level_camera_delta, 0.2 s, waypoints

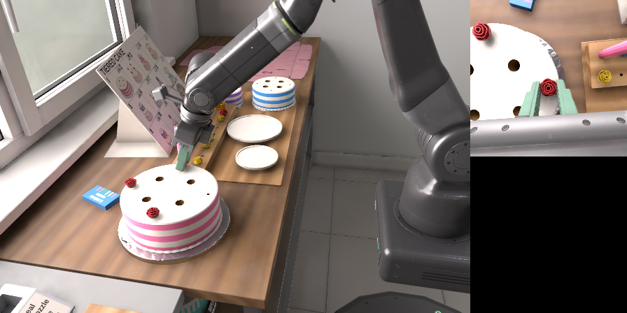R -148 503 784, -33 94 8, 23 0 97, 23. Base. Camera 612, -3 53 84, 100 6 0

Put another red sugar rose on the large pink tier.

R500500500500500500515 B500500500
